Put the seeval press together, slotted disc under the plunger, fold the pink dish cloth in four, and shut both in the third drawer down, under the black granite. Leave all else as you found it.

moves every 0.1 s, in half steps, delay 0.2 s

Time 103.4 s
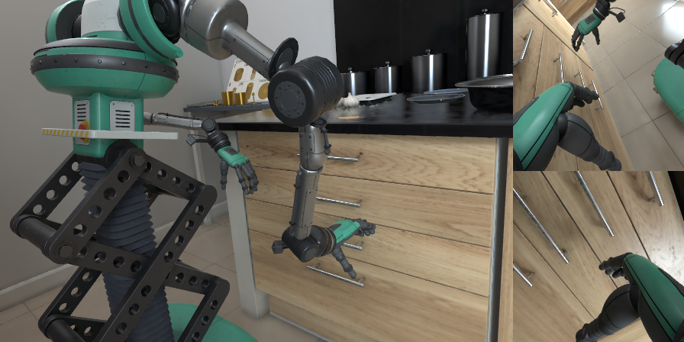C514 R551607463560577522542446573096t515488623i521606624m504606625r488607621l472605602e518504405 L474582542500600500427500569096t515512623i521396625m504394625r487393622l472397603e379509569

hold
hold
hold
hold
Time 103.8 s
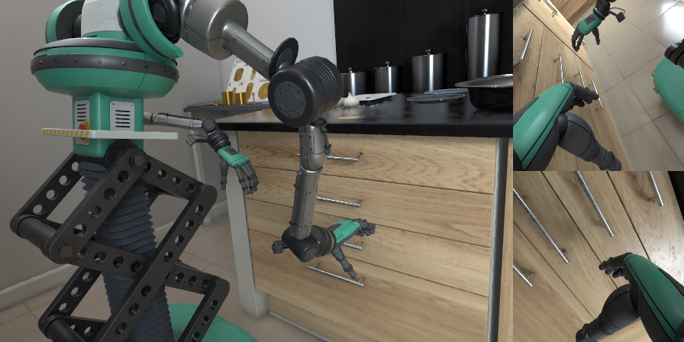C514 R551607463560577522542446573096t515488623i521606624m504606625r488607621l472605602e518504405 L474582542500600500427500569096t515512623i521396625m504394625r487393622l472397603e379509569

done
